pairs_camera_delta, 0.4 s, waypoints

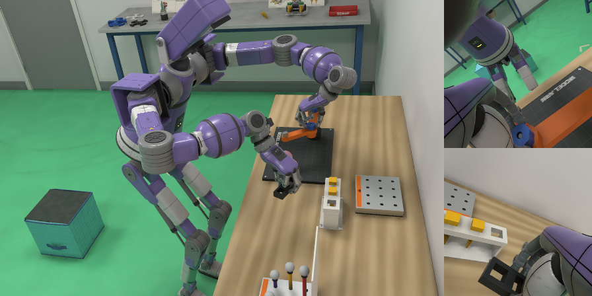R 196 114 1293, 12 83 55, 74 29 -60, 26, tips 15 25 124, 25 66 125, 6 67 125, -10 43 56. L 319 -85 1527, 14 81 57, 94 7 -33, 27, tips 16 -26 124, 23 -68 125, 6 -67 125, -10 -43 56. Base. Camera 970, -12 -83 -55

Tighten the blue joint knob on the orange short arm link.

R: position x=+0 y=-1 z=+0 grip=-15 thumb thumb_x=+2 thumb_y=+26 thumb_z=-9 index index_x=-2 index_y=-14 index_z=-5 middle middle_x=+0 middle_y=-12 middle_z=-5 ring ring_x=+0 ring_y=+0 ring_z=+0 | L: position x=+1 y=-2 z=+0 rotation rx=-1.9 ry=-11.5 rz=-8.6 grip=+14 thumb thumb_x=-1 thumb_y=+7 thumb_z=+0 index index_x=+0 index_y=-6 index_z=+0 middle middle_x=+0 middle_y=-8 middle_z=+0 ring ring_x=+0 ring_y=+2 ring_z=+6 | base forward=+0 left=+0 turn_left=+0.0
